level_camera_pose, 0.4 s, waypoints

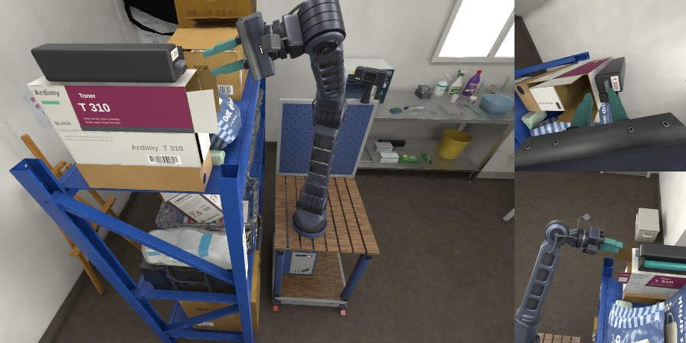R -95 166 543, -96 29 5, -29 -96 1, 28. Camera 2040, -1 66 75, 100 2 0
R476541386404529505471404501028

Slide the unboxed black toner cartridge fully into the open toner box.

R459543390400500507500400500028
